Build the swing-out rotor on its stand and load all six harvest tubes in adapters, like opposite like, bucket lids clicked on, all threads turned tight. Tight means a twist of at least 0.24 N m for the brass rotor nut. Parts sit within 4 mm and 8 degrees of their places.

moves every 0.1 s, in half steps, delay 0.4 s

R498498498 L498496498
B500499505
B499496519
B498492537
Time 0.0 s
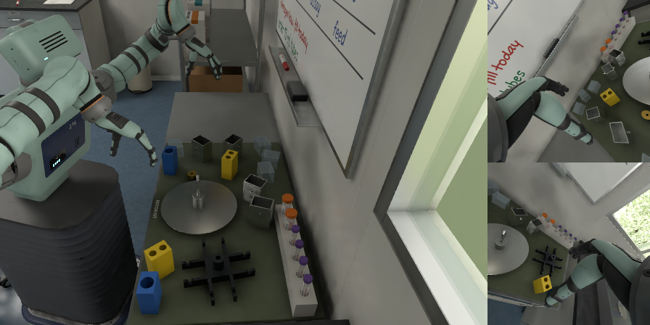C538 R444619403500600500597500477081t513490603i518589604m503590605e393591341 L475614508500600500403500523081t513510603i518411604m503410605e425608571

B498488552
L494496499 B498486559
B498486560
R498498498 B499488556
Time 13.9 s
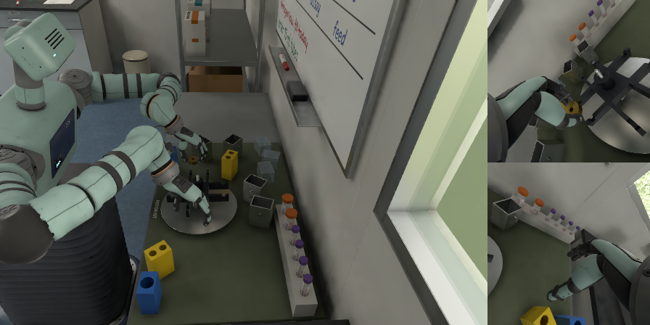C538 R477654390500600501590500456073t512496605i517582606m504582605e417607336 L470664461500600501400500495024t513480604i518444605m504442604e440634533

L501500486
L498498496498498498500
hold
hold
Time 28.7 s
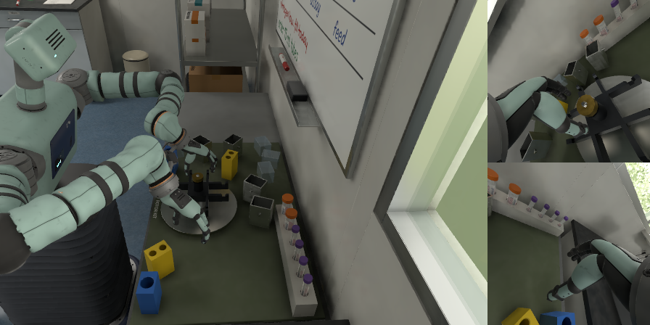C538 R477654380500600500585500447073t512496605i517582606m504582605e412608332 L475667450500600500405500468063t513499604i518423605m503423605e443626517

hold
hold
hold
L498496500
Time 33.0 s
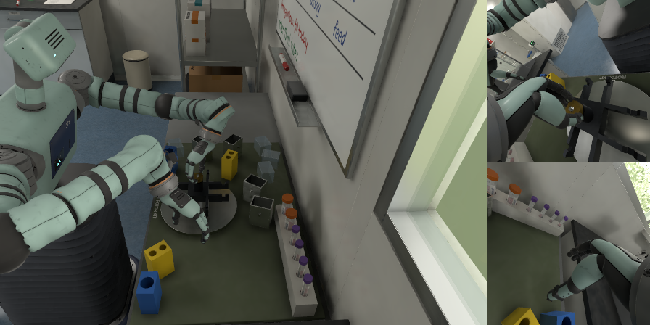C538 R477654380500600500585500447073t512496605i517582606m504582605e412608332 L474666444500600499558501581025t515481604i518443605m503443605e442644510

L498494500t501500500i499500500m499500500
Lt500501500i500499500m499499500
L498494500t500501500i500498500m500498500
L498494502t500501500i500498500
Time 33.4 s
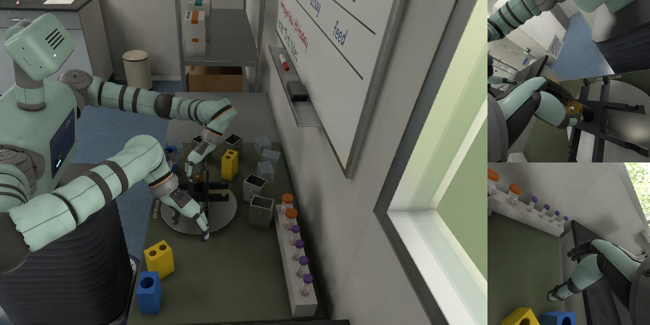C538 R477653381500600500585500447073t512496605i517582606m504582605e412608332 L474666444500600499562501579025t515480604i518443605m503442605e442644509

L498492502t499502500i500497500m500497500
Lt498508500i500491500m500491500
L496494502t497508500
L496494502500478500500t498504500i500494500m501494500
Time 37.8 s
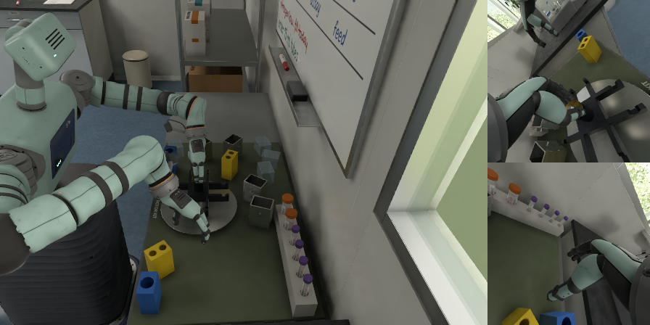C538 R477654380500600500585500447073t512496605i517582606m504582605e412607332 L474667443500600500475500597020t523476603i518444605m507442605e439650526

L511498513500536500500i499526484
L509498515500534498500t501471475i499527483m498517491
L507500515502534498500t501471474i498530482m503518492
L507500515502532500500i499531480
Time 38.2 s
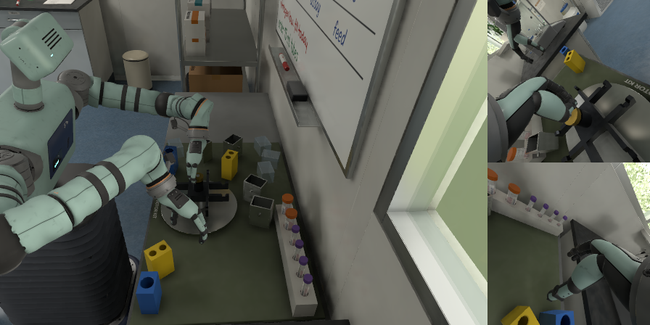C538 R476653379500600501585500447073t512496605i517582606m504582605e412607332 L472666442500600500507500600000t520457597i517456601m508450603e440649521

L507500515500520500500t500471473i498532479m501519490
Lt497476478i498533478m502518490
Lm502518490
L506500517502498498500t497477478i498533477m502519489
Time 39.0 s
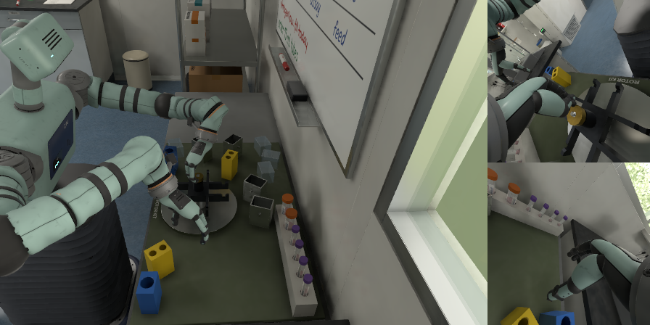C538 R477654380500600501585500447073t512496605i517582606m504582605e413607332 L473666442499600499539501592000t524448595i517454604m502453604e441647516

Lt496485485i497527478m501516490
Lt496488489i497524481m501514491
Lt498489490
L504494516t497495496i496516487m501508494
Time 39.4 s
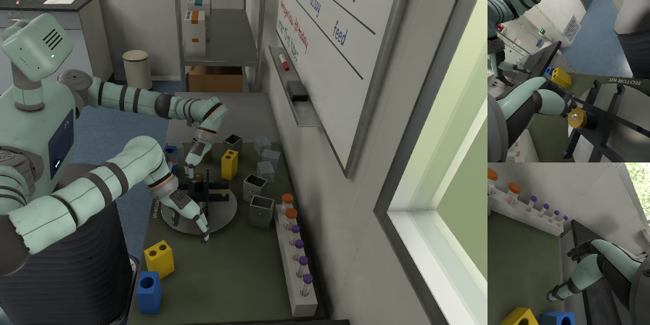C538 R477654380500600501585500447073t512496605i517582606m504582605e413607333 L472666441499600499540502592000t526442590i517460602m504457603e441646515

L504486516t493518510i497495499m500492500
L503478514t491543516i497474503m500478502
L501472510t489548515i497469502
L498474502i497474502m500481501
L496478498t495517500i498489500m500491500
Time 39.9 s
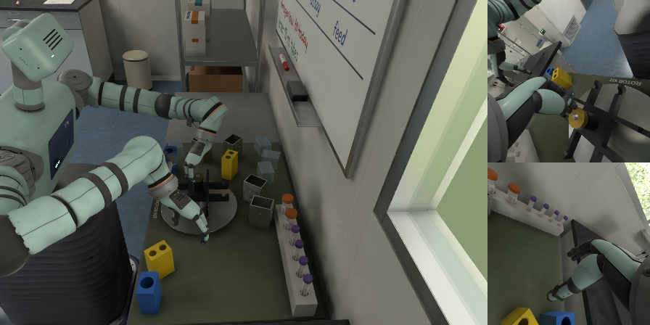C538 R477654380500600501585500447073t512496605i517582606m504582605e412607332 L472665441499600499540502592000t528443591i518461601m504457604e441646515

L496484498t497505499
Lt497501499
Lt498500499
Lt498499499
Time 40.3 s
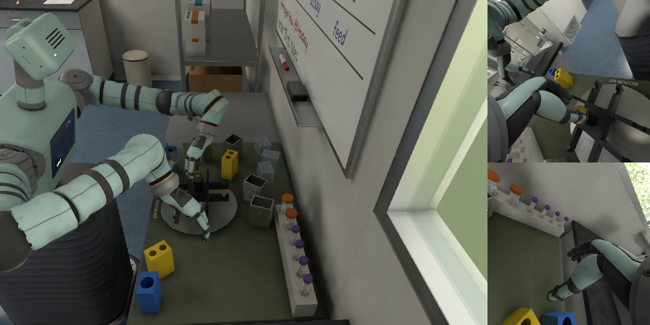C538 R477653381500600500585500447073t512496605i517582606m504582605e412607332 L473661443499600499539501592041t518487607i514431604m503435606e442643516

hold
hold
hold
hold
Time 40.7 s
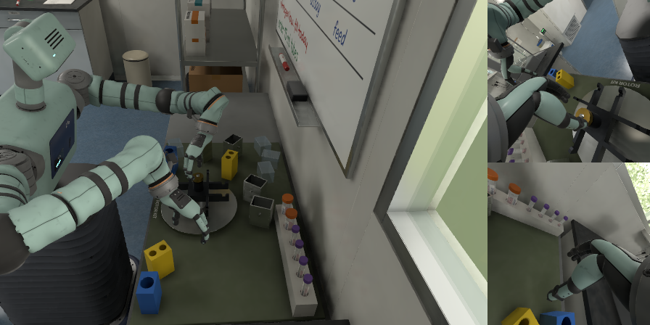C538 R477654380500600500585500447073t512496605i517582606m504582605e412607332 L473659442499600499539501592049t515492606i513428604m503431605e442642515

L498498502500464500500
L498498502500428500500
L498496502500416500500
L498496502498420502500
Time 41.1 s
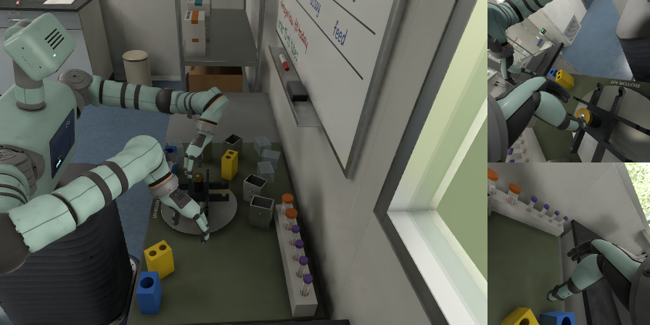C538 R477654380500600500585500447073t512496605i517582606m504582605e412607332 L473659442499600499539501592048t514491605i513428604m503431605e442642515

L498496500498450502500t499499500
Lt499499499
hold
hold
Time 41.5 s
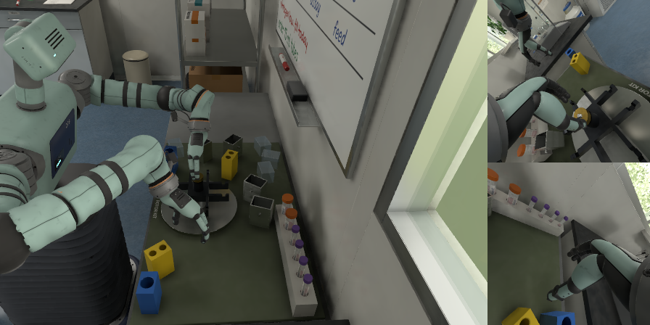C538 R477654380500600500585500447073t512496605i517582606m504582605e412607332 L473660442500600500490500599048t514491605i513428604m503431605e441643523

L501524510502500498500t500498500i501501500m500503500
L502546516502500496500t500495500i501503500m500505500e491538505
L501532512i501503500m500505500
Lt500496500i500503500m500505500
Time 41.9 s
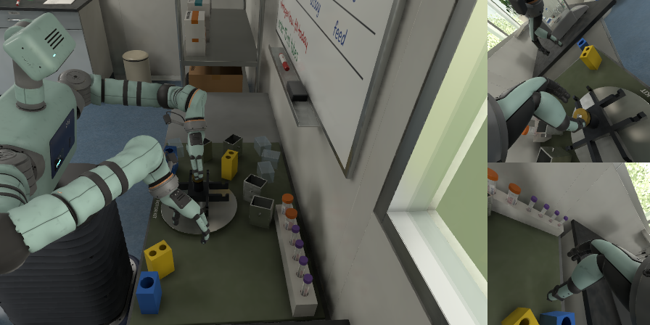C538 R477654380500600500585500447073t512496605i517582606m504582605e412607332 L473660442499600499475501597047t513490604i513428604m503431605e440643526

Lt500496500i501503500m500505500
Lt500496500i501503500m500505500
Lt499496500i501503501m500505500
Lt499496500i501503501m500501500
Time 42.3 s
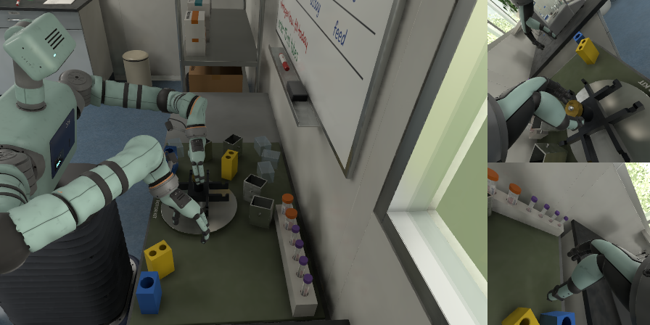C538 R477654380500600500585500447073t512496605i517582606m504582605e412607332 L474666444500600500475500597039t513485605i515431604m503437605e439648528

Lt500501500
Li501504500
Li501504500
L498496502i501504500
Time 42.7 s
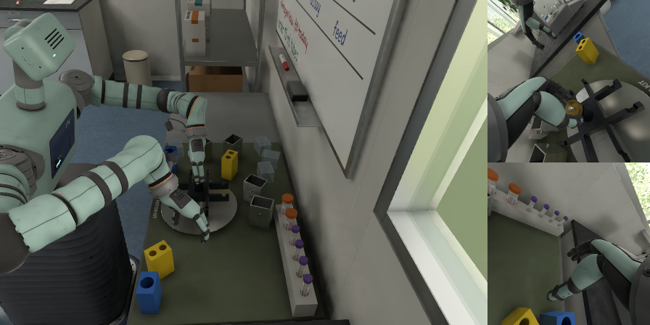C538 R477654380500600500585500447073t512496605i517582606m504582605e412607332 L474666444500600500475500597032t513482605i516435605m503440606e439648528

Li501504501
L498498502500502500500i501504501
L498498502500512500500i500503500
L498498504500524500500t502477494i500514495m501509497
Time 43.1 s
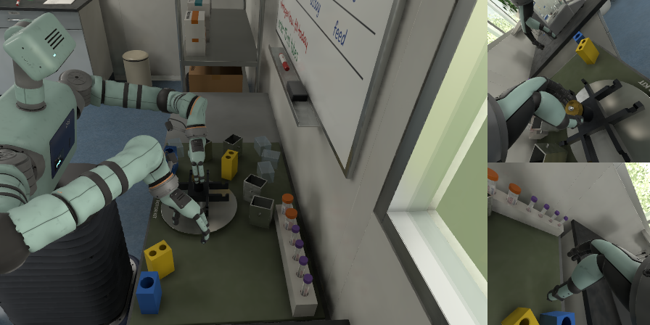C538 R477654380500600500585500447073t512496605i517582606m504582605e412607332 L474666444500600500475500597031t513483605i517439605m503440606e439648528

L498498504500530500500t505458480i499527488m501516494
L498496504500530500500t508449465i499536479m501521490
L496496504500530500500
L496496502500530500500t506454471i499534482m501519491
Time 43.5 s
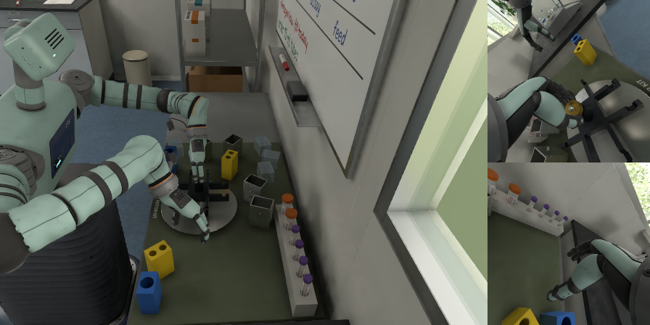C538 R477654380500600500585500447073t512496605i517582606m504582605e412607332 L474666444500600500482500598029t513483605i518442606m503440606e439648527

L496496502500530500500t505459478i499530486m502517493
L496496502500530498500t506455473i499533483m502518492
L496496502500530498500t505459477i499530486m502516493
L496496502500528500500t506455472i499533483m501518492
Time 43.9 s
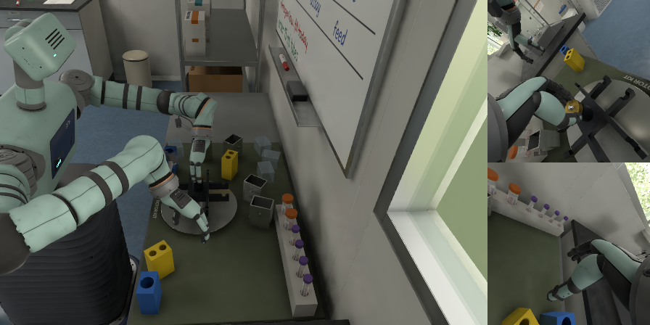C538 R477654380500600500585500447073t512496605i517582606m504582605e412607332 L474667444500600500505500600024t514479604i518442605m502442605e440648524

L496496502500516500500t506452467i498536480m501520491
L494496503500506500500t505450464i499537478
hold
hold
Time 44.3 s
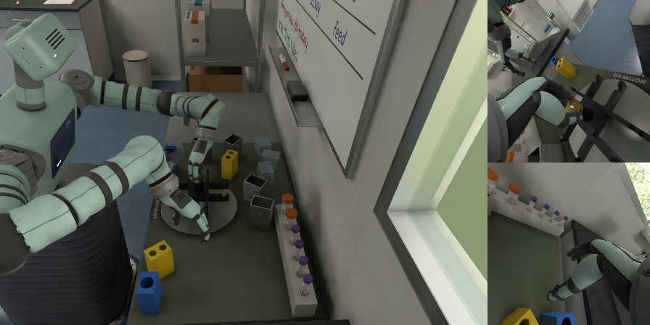C538 R477654380500600500585500447073t512496605i517582606m504582605e412607332 L475667444501600500527500596024t515479604i518442605m503443605e441646520

L494496503500516500500t504451465
L494496503500530500500
L494496501502536500500
L494496503502538500500
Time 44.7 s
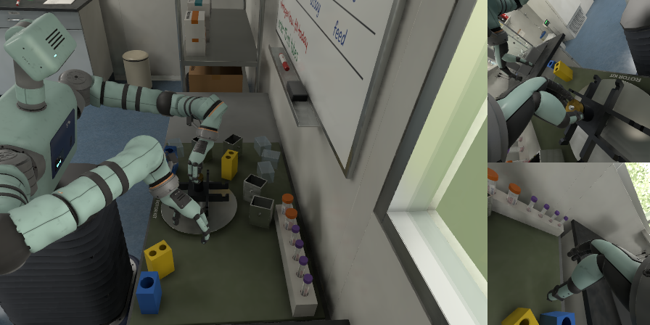C538 R477654380500600500585500447073t512496605i517582606m504582605e412607332 L474667444500600500532500595024t516479604i517442605m502443605e441646519

L494496503500538500500
L494496503500536498500
L493496505500524498500t499451465i500538478
hold
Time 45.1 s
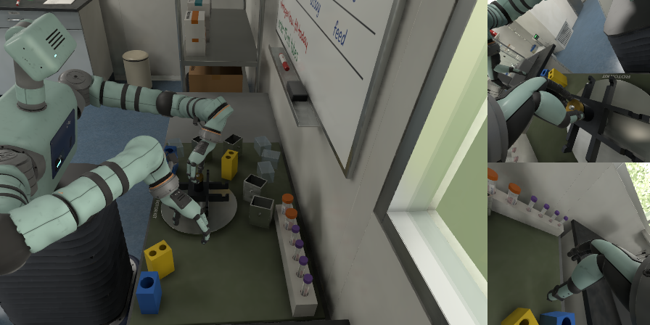C538 R477654380500600500585500447073t512496605i517582606m504582605e412607332 L475667444500600500554500584023t518478604i517442605m501444605e442643513

hold
L491494505t497458477i501531486m502514494
Lt497484495i501511497m501505498
L493492505t500501500i501500500m500499500
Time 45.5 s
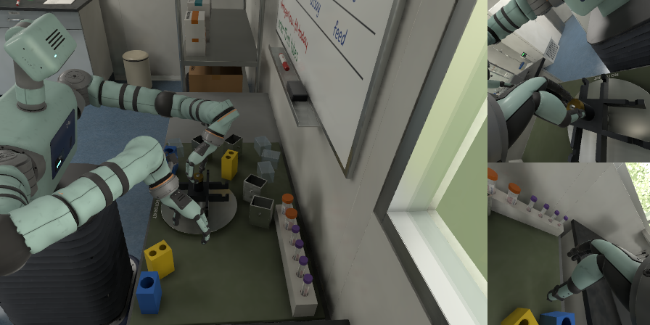C538 R477654380500600500585500447073t512496605i517582606m504582605e412607332 L475667443500600499567500574022t521478604i516442605m501445605e442641509

L493492505t500501500i501499500m501498500
L493492505t500501500i500499500m501498500
Lt500501500i500498500m500499500
L498494502t499506500i500495500m500495500
L500494502500492500500t496510500i501490500m501489499
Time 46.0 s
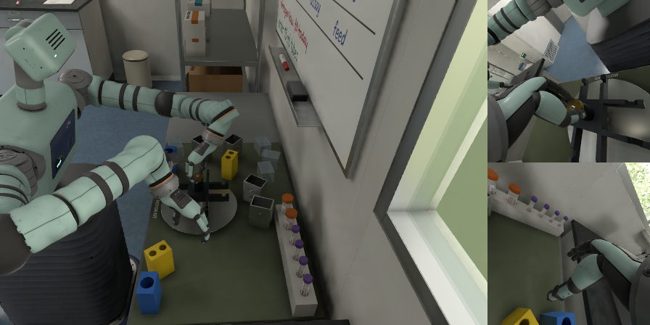C538 R477654380500600500585500447073t512496605i517582606m504582605e412607332 L474666444501600500567500574026t521480604i516440605m501444605e442641509

L500496502500454500500t494509500i501491500m502489500
L498496504500414500500t494505500i501496500m502494500
L497496506500396500500t495501500i501500500e487536575
L497496506498394500500
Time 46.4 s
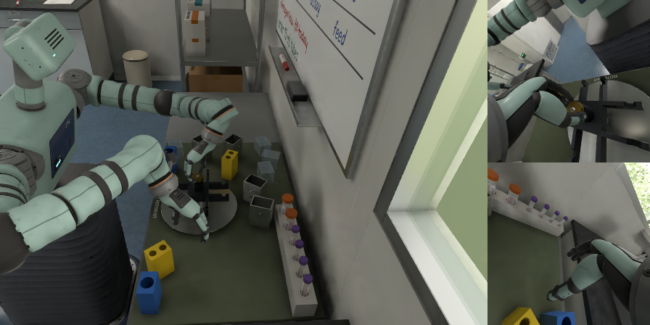C538 R477654380500600500585500447073t512496605i517582606m504582605e412607332 L474665444501600500567500574034t521484604i516437605m501439605e442640509

L498498504498394500500
L498496502498402500500
L498496500498440500500
L498496500498478500500
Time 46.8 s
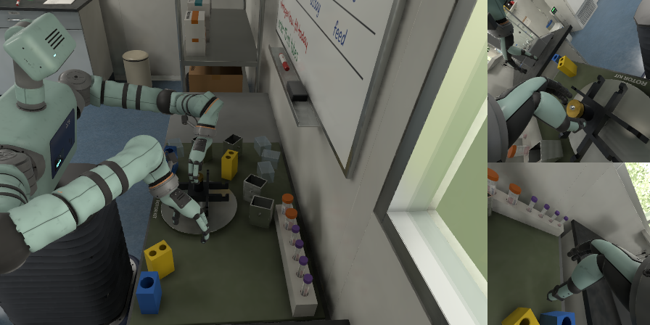C538 R477654381500600500585500447073t512496605i517582606m504582605e412607332 L474665445500600501509499600047t514490604i518431605m503431605e441645521

hold
hold
L496502500t500497500i500503500m500503500
L494504497t500494500i500505500m500505500
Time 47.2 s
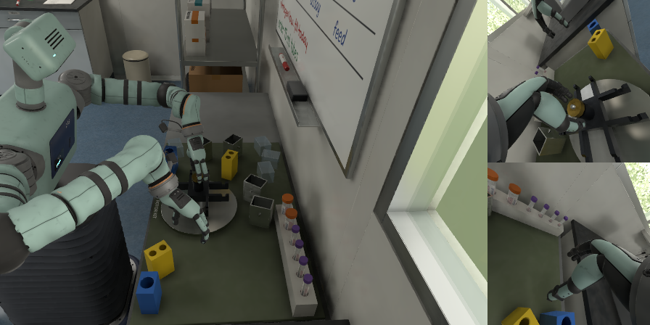C538 R477654380500600500585500447073t512496605i517582606m504582605e412607332 L474665444500600500454500589047t513490604i518431605m503431605e439644530

Li500505500m500505500
Lt500496500i500505500m500505500
L498498502t500496500i500505500m500505500
Li500506500m500505500
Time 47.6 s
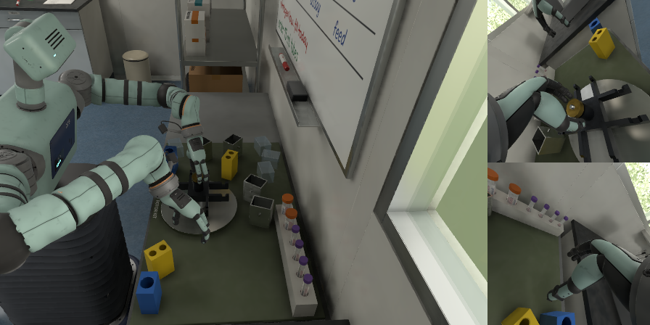C538 R477654380500600500585500447073t512496605i517582606m504582605e412608332 L474666444500600500454500589044t513489604i518433605m503433605e439644530

Lt499496500i500506500m500505500
L498496502t499496500i500501500m500499500
Lt500499500m500499500
Lt502479494i499516495m500508497
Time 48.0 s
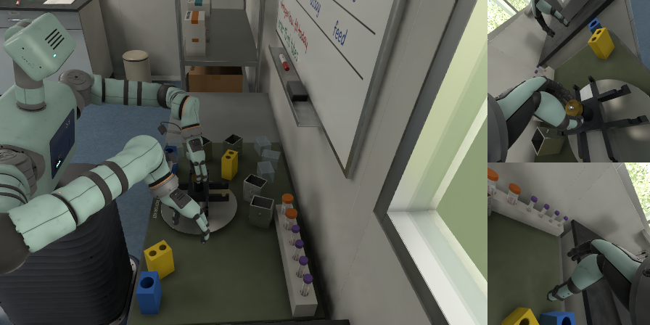C538 R477654380500600500585500447073t512496605i517582606m504582605e412608332 L474666444500600500454500589032t513483604i518439606m503439605e439644530

Lt505460481i499530487m501517494
Lt508450465i499539478m501522490
Lt508451466m501520491
L498498502500502500500t509451465i499539478m501521491
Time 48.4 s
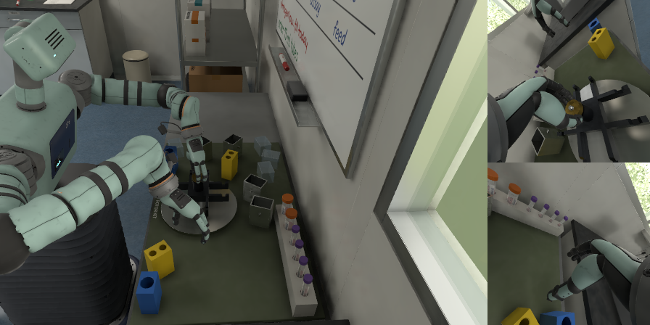C538 R477654380500600500585500447073t512496605i517582606m504582605e412608332 L474666444500600500454500589029t513481604i518440606m503439605e439644530

L498498502500514500500e499512492
L496498502500526500500
L496498502500532500500
L496498500500532502500
L494498499500532502500
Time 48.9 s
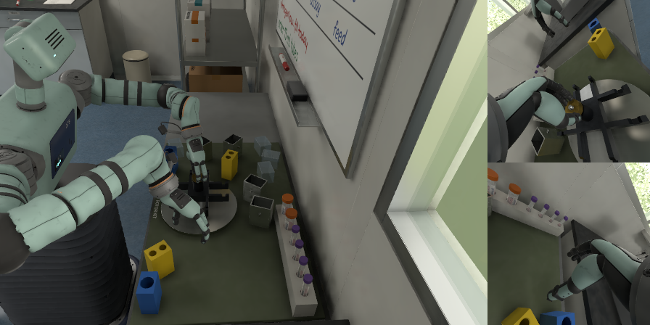C538 R477654380500600500585500447073t512496605i517582606m504582605e412607332 L474666444500600500454500589024t512478604i518442605m503442605e439644530

L492498501500534500500
L490498501500536500500
L490498501500536500500t500453466i499541476m502518491
L488496501500534500500
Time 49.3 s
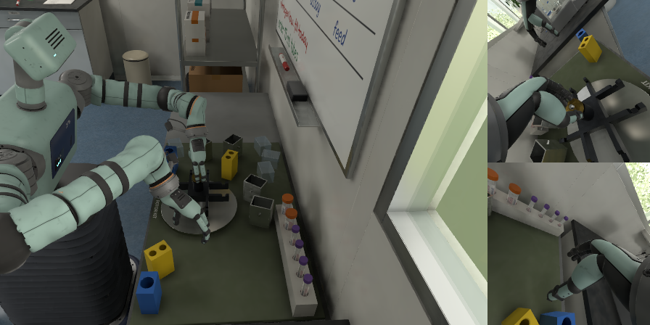C538 R477654380500600500585500447073t512496605i517582606m504582605e412607332 L475666444500600500474500597023t517478604i517441605m502443605e439646528

L488496501502532500500
L488496501502522500500t495454467
L488496501500510500500
hold
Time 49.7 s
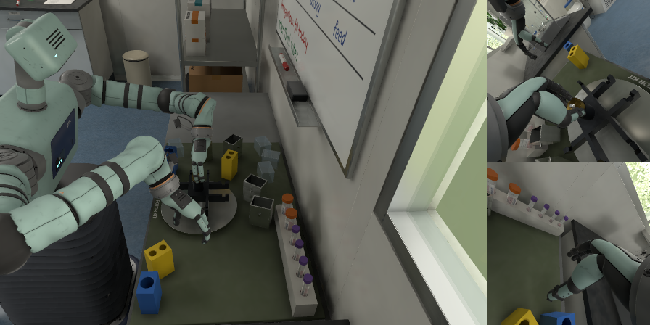C538 R478654380500600500585500447073t512496605i517582606m504582605e412607332 L475666444500600499498501600021t523476603i516441605m501445604e440647526

hold
Lt496471487i501524492m502509496
L488494503t501500500i500501500m500501500
L488492503t500501500i500499500m500499500
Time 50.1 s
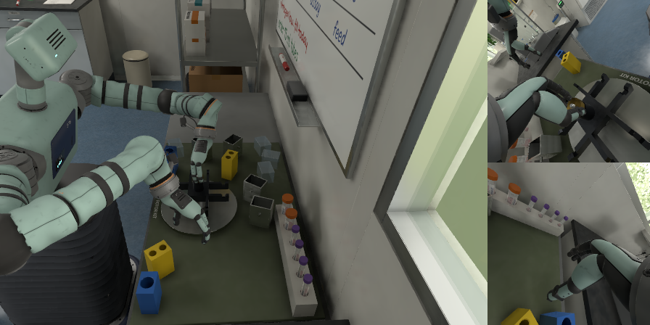C538 R478654380500600500585500447073t512496605i517582606m504582605e412607332 L475667444500600500512500599020t524476603i516441605m501446604e440646523

Lt500501500i501499500m500498500
L492492503t500501499i500499499m501499499
Lt500502500i500497500m501499499
L500496502t496509501i500492500m501493499
L500496502500496500500t492512501i501490500m501488499
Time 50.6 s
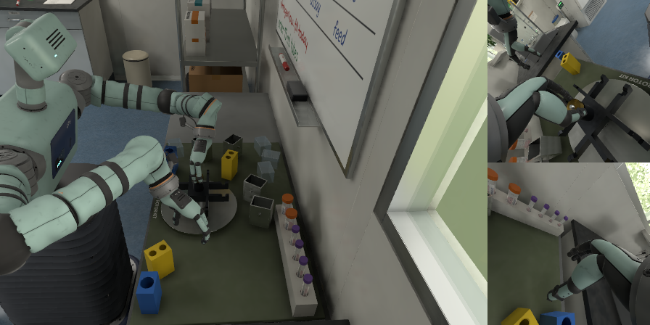C538 R477654380500600500585500447073t512496605i517582606m504582605e412607332 L474666444500600500513500599025t524478603i515439606m499443605e440646523

L498494502500476500500t491509501i502494500m503490500
L496496502500458500500t493505501i502499500m503495501
L496496504500468500500i501502500m502500501
Lt498500500
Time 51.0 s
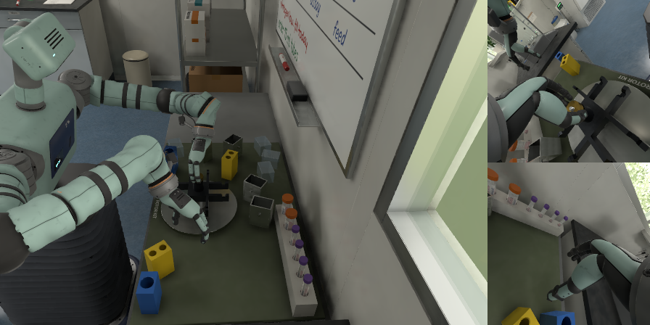C538 R477654380500600500585500447073t512496605i517582606m504582605e412607332 L474665444500600500513500599035t522483604i516433606m500438604e440646523

hold
L498498500t499500500
hold
hold
